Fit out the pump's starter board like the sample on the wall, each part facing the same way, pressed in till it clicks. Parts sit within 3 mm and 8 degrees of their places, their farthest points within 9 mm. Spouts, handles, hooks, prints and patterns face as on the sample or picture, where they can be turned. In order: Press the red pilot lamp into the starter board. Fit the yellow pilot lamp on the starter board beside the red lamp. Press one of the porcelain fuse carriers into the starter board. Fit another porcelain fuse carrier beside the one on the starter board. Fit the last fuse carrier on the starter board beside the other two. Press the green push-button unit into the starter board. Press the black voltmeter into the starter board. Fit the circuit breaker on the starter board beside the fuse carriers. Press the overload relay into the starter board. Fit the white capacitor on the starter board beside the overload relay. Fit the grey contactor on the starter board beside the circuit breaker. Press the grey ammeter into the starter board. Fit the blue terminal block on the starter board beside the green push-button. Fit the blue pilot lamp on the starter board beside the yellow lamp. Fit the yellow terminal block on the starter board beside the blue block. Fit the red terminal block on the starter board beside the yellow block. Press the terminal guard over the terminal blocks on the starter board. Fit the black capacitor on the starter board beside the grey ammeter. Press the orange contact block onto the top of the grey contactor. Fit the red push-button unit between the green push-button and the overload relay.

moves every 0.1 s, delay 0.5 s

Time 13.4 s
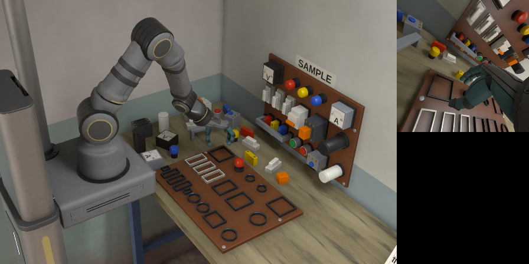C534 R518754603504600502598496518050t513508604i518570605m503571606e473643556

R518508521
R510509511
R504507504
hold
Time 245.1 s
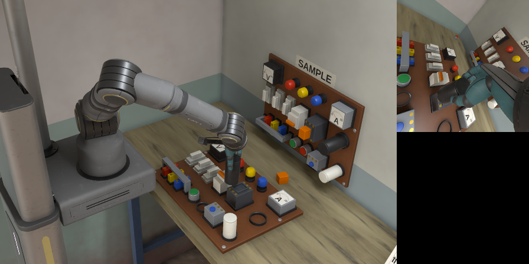C534 R528732543500600501533499595035t513515604i518563605m503563605e458644501

R502528499
R500519500499501499500
R500510501
hold
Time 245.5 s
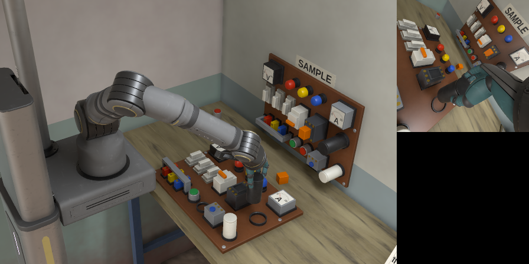C534 R542738529499600500554500584035t513515604i518563605m503563605e464650498

R500501501
hold
hold
Rt503528491
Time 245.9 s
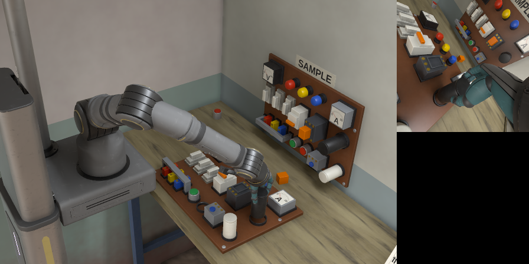C534 R544749527500600501557500582035t512515604i518563605m504563605e468657496

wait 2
R501500501
R501502501499500499500
R501504501498500499500
R500505501
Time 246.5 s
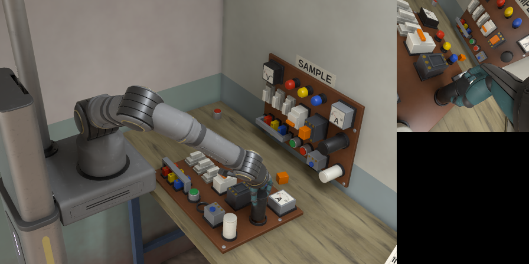C534 R544750527500600500557500582035t512515604i518563605m504563605e469657495

R500505501
R500506501
R500506501
R500507501
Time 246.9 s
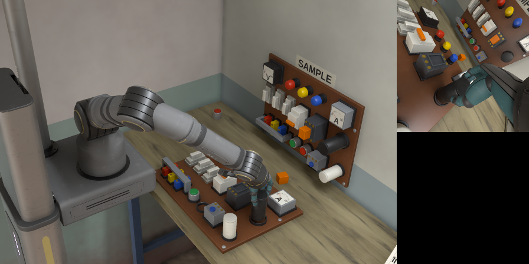C534 R545751527501600499557500582035t513515604i519563605m504563605e469657495

R500509501
R500510501
R500511500
R500512500
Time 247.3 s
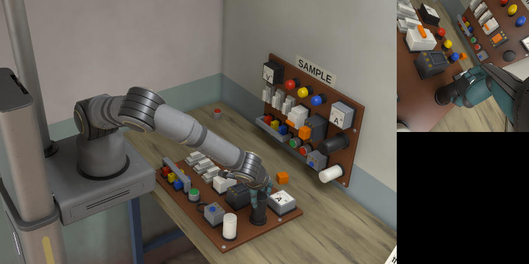C534 R545752527501600498557501582035t513515604i518563605m504563605e470658496

R501512500t504529492
R500513501
R500515501t503529492m500491498
R500517501
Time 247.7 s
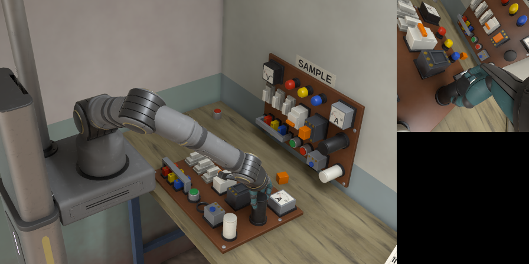C534 R544754527501600498557501582035t513515604i518563605m504563605e470659495

R502500500500500500500
R501500500
hold
hold
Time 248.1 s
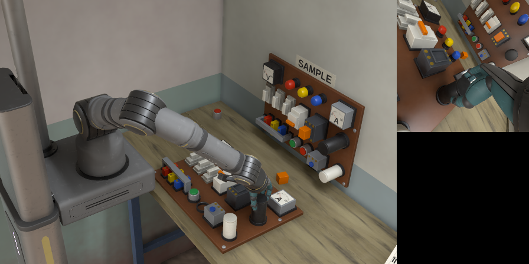C534 R545755527502600498557500582035t513514604i518562605m504562604e471660495

hold
hold
R500501501500499501500t502524494i499486497m500493498
R500499501500499502500t500509499i499495499m500497499
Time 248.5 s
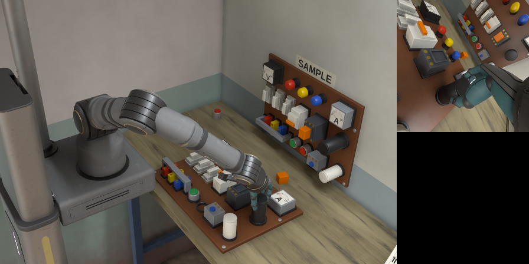C534 R545754527502600498557501582035t513514604i519562605m503562604e470659495

R500491501t500499500i500501500m500501500
R500482501t500499500i500501500
R501471503500502500500t500499500i500501500m500502500
R503468508500504500500t500499500i500502500m500502500
R509476521500509500500t500495500i500505500m500505500
R515488534501514500500t500494500i500507500m500507500
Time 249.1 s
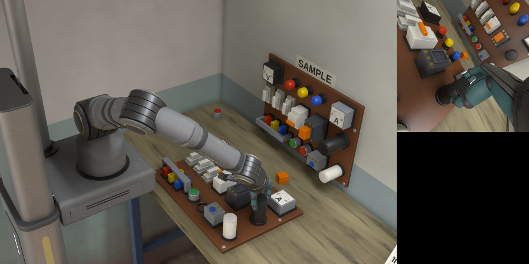C534 R545754527501600498557501582037t513513604i518563605m503562605e470659496

R520499546501519500500t500496500
R523507553501522500500
R524512555500523500500
R525516556500524500500
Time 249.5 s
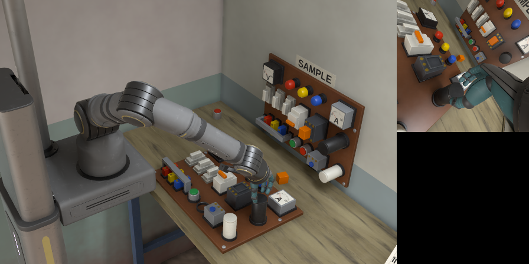C534 R545745529500600498559501581041t513511604i518565605m503565605e468653499

R524519555500524500500t500501500
R524522553501524500500i499501500
R522525549501522499500
R520528542500520499500
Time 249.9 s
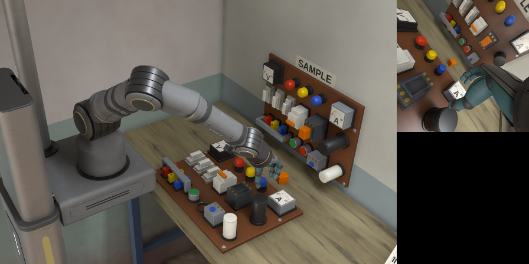C534 R552745544499600499575501566052t512506604i518571605m503571605e476649512

R517528532500514499500
R515526522499508499500
R514519513
R512512509
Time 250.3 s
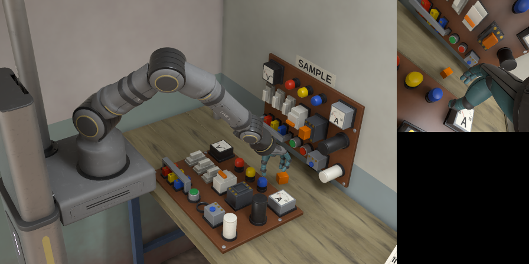C534 R560752563498600500591501542052t512507604i518571605m503571605e486650535

R508505505
hold
hold
hold
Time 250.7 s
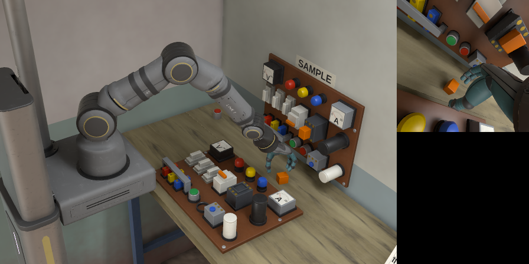C534 R565760573499600500596501528052t512507604i517572605m503571605e489656548

R500505500500501500500t500503500i500497500m500498500
R500511499t500506500i500494500m500495500
R500514499
R501513499t500505500i500495500m500495500
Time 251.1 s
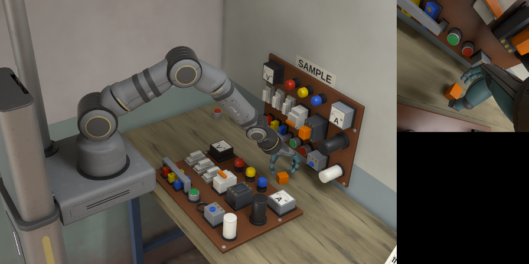C534 R568763575500600500596501527052t512507604i517572605m503571605e491660552

R501509500t500504500i500495500m500496500
R500506500t500504500i500495500m500496500
Rt500504500i500496500m500496500
Rt500504500i500496500m500496500
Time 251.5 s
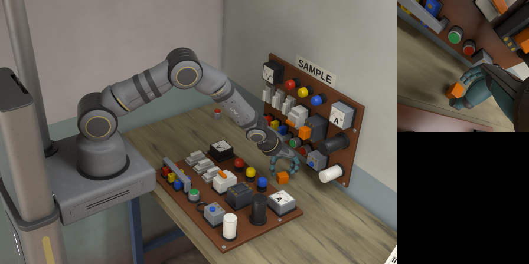C534 R568765575499600500597501526045t513510604i517568605m503568605e491661552

R500500500t500504500i500496500m500496500
Rt500504500i500496500m500496500
Rt500501500i501500500m500501500
Rt500506499i500497500m500499500
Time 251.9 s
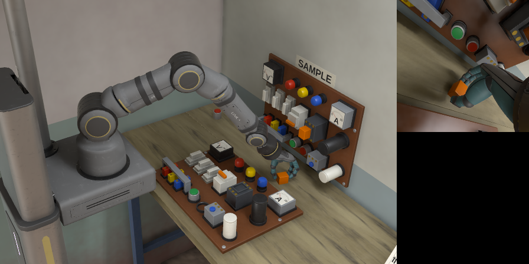C534 R569768575500600500597500526035t513515604i517562605m503563605e493664552

Rt501513497i500493498m500497499
Rt501517496i499490498m500495499
Rt501515496i500490497
Rt501516496i500489497m501494498
R499496499
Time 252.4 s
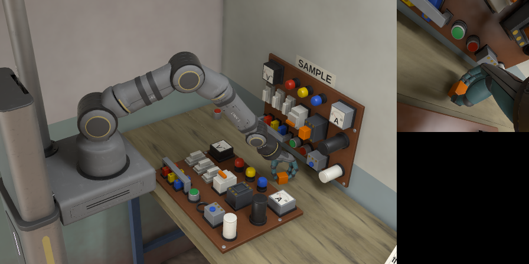C534 R569768575500600500597500526030t513517605i517559605m503560605e493664552

R498490498
R494480495t502516496
R489469492
R485464490
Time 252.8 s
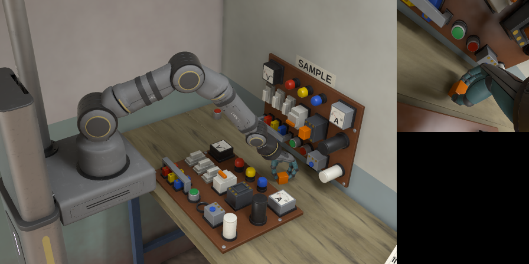C534 R568768575500600500597501526028t513519604i518559605m503560605e493664552

R485463489500499500500
R481468485500496501500
R473474477500492501500
R461480468500488501500
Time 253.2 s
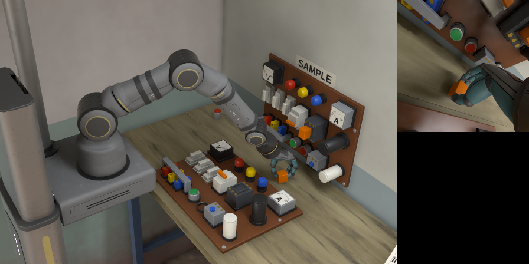C534 R568766575500600500597500526027t513519604i518559605m504560605e492661551

R453483462500486500500
R450485460500485500500
R450488460500485500500
R454492464501487500500
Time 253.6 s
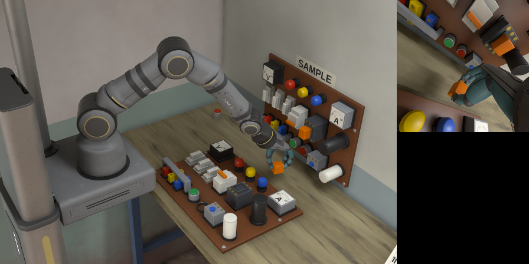C534 R562754571500600500596500527027t513519604i518559605m504560605e485650547

R461496469501489500500
R472502478501492500500
R484508487
R493509495500498501500
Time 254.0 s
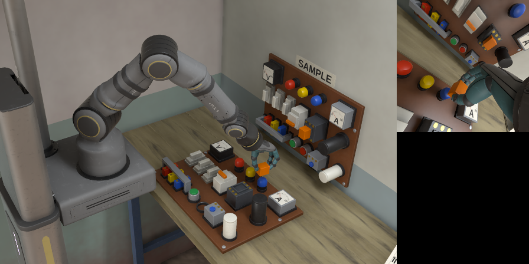C534 R546747557500600500590501543027t513519604i518559605m504560605e473641522

R499507499
hold
R501501500
hold
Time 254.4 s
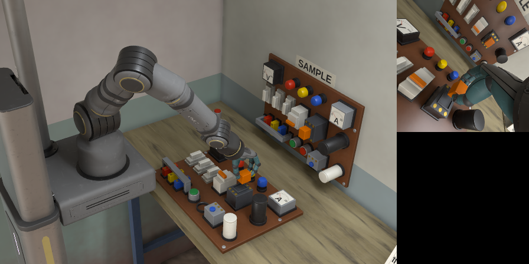C534 R533746547500600500584500554027t513519604i518559605m504560605e464642508

hold
R500501500500501499500
R500502501500501498500
R500504501500501497500
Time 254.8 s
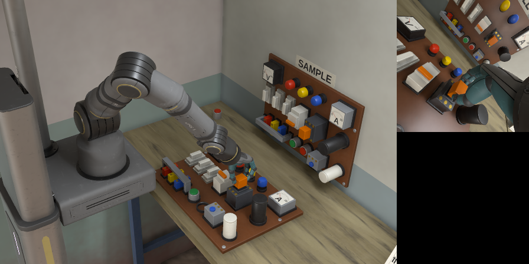C534 R532748546499600500584501554027t513519604i518559605m504560605e465643507

R500505501
R500505501
R500505501
R501504501
hold
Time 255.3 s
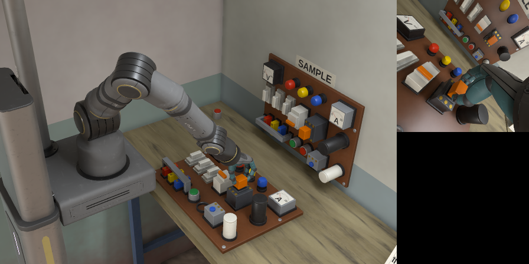C534 R532749546501600500584499554027t513519604i518559605m504560605e465643507

hold
hold
R500502500t503524493i499485496m500492498
R500505500t504527491i499483495m500491498
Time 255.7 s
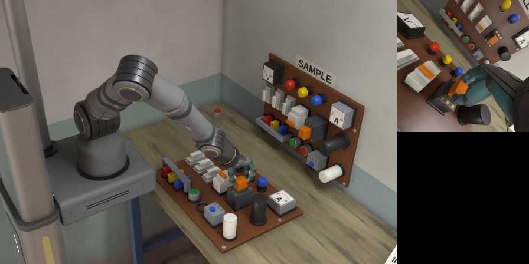C534 R532751547502600500584498554027t513519604i518559605m504560605e466644506

R500507500t504528490i499482494m500491497
R501507500m500490497
R500508501
R500510501
R500512501
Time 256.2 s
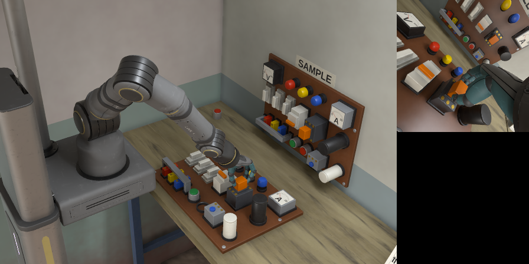C534 R532751547502600500584498554027t513519604i518558605m504559605e466645506

R500514500t501528490m500491497
R500516500
R500517500
R501500500
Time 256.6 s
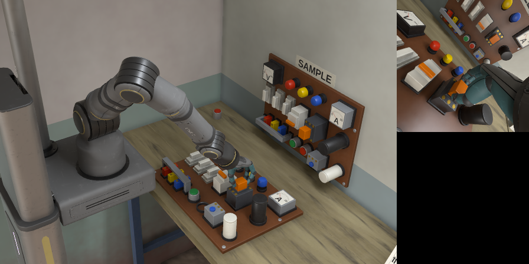C534 R532752546503600500584498553026t514520604i518558605m504559605e467645506

R501500500
hold
hold
hold
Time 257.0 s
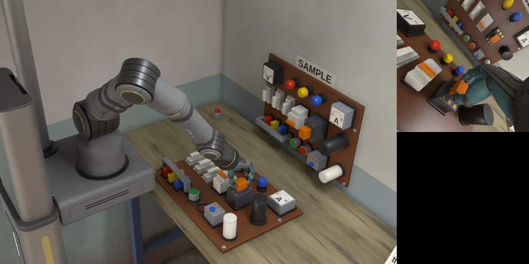C534 R532753547503600500584497554026t514519604i518558605m503558604e468646506

hold
R500501500t501519495i500489497m500495499
R500498500t500505500i500497500m500499500
R500491500t500499500i500501500m500501500
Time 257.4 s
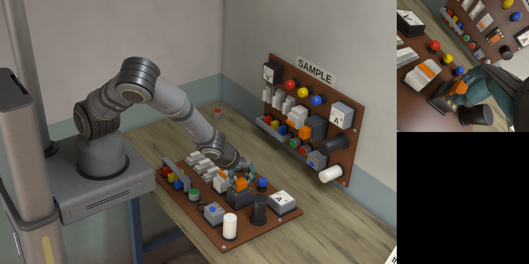C534 R532752547502600500585498553026t514519604i518558605m503558604e467645506

R499483502t500499500i500501500m500501500
R499479508t500498499i500501499m500501499
R498480517t500498500i500502500m500502500
R497489532500498500500t500493500i500507500m500507500
R496496545500496501500t499490501i500511501m500511501
R495502557500495501500t499492500
